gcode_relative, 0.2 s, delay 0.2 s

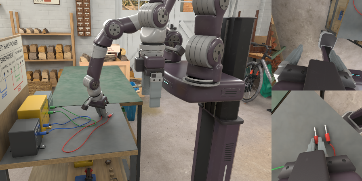R 406 -224 17, -23 -33 -92, -83 56 0, 13. L 277 308 303, 0 0 -100, 0 -100 0, 94. Base. Camera 427 898 517, -17 -94 -31, -98 17 2

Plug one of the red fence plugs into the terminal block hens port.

T1 G91 G1 X2.1 Y-1.0 Z13.9 A-0.1 B0.0 C0.2 S0.0
